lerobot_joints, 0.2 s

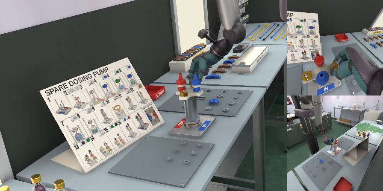R joints 10 74 -2 116 -6 -56 44, 488 -46 967, 30 37 -88, 78 -63 0, 13, tips 15 26 124, 16 64 125, 7 43 72, -10 41 64, -21 39 58. Torso joints 975. Base. Camera -12 1119 1369, 50 -80 -32, -86 -49 -13
{"j1.pos": 10.2, "j2.pos": 74.1, "j3.pos": -2.5, "j4.pos": 116.1, "j5.pos": -5.9, "j6.pos": -56.1, "j7.pos": 44.2, "grip.pos": 13, "thumb_x.pos": 15.0, "thumb_y.pos": 26.2, "thumb_z.pos": 123.6, "index_x.pos": 15.5, "index_y.pos": 64.3, "index_z.pos": 124.8, "middle_x.pos": 6.6, "middle_y.pos": 43.4, "middle_z.pos": 72.4, "ring_x.pos": -9.7, "ring_y.pos": 40.6, "ring_z.pos": 64.2, "little_x.pos": -21.2, "little_y.pos": 39.0, "little_z.pos": 58.3, "t1.pos": 975.0, "forward.pos": 0.0, "left.pos": 0.0, "turn_left.pos": 0.0}

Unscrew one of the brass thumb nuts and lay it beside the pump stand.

{"j1.pos": 6.0, "j2.pos": 74.3, "j3.pos": 1.8, "j4.pos": 117.2, "j5.pos": 16.2, "j6.pos": -56.9, "j7.pos": 43.8, "grip.pos": 0, "thumb_x.pos": 15.0, "thumb_y.pos": 27.2, "thumb_z.pos": 123.6, "index_x.pos": 15.5, "index_y.pos": 63.3, "index_z.pos": 124.8, "middle_x.pos": 6.6, "middle_y.pos": 43.9, "middle_z.pos": 73.9, "ring_x.pos": -10.4, "ring_y.pos": 39.9, "ring_z.pos": 65.9, "little_x.pos": -21.1, "little_y.pos": 38.8, "little_z.pos": 60.0, "t1.pos": 975.0, "forward.pos": 0.0, "left.pos": 0.0, "turn_left.pos": 0.0}
